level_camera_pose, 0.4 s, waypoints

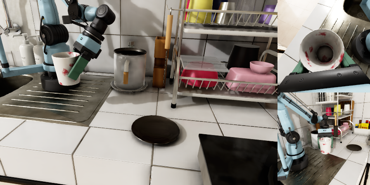R -215 196 579, -52 80 -30, -50 0 87, 76. Camera 317, 1 42 91, 100 -3 0
R446549395448580470450500587076

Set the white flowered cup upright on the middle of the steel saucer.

R465549384469580448415500552070
